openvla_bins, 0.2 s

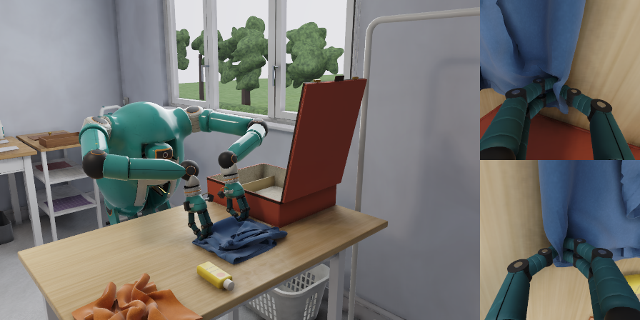R -136 265 1400, 18 98 10, 73 -7 -68, 0, tips 0 -8 144, 12 10 146, -12 9 146. L -3 229 1539, 19 98 9, -72 8 69, 0, tips 0 6 143, 12 -11 145, -12 -10 145. Base. Camera 624, -1 -97 -25

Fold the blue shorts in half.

128 128 128 128 128 128 0 128 128 128 128 128 128 128 128 128 128 129 128 128 128 128 0 128 128 128 128 128 128 128 128 128 128 128 128
